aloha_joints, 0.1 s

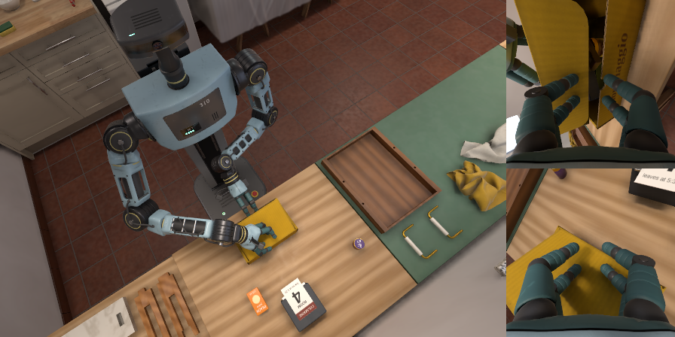R joints 36 27 -51 96 49 -61 110, 532 -13 122, 36 51 -78, 51 -81 -30, 30, tips 18 -23 131, 19 23 131, -19 23 131, -19 -22 131. L joints 1 13 -65 114 -44 -80 66, 390 -5 102, 82 0 -57, -57 0 -82, 33, tips 18 26 131, 19 -24 131, -19 -24 131, -19 26 131. Torso joints 750. Base. Camera 671 -71 1104, -39 16 -91, 54 84 -8
[0.022, 0.226, -1.139, 1.998, -0.765, -1.393, 1.154, 0.30, 0.018, 0.026, 0.131, 0.019, -0.024, 0.131, -0.019, -0.024, 0.131, -0.019, 0.026, 0.131, 0.631, 0.463, -0.884, 1.673, 0.857, -1.068, 1.929, 0.27, 0.018, -0.023, 0.131, 0.019, 0.023, 0.131, -0.019, 0.023, 0.131, -0.019, -0.022, 0.131, 0.750, 0.000, 0.000, 0.000]

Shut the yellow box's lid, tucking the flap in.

[0.010, 0.231, -1.146, 1.959, -0.784, -1.362, 1.194, 0.33, 0.018, 0.026, 0.131, 0.019, -0.028, 0.132, -0.019, -0.026, 0.132, -0.019, 0.026, 0.131, 0.546, 0.508, -0.904, 1.767, 0.691, -0.955, 1.957, 0.27, 0.018, -0.023, 0.131, 0.019, 0.023, 0.131, -0.019, 0.023, 0.131, -0.019, -0.024, 0.131, 0.750, 0.000, 0.000, 0.000]
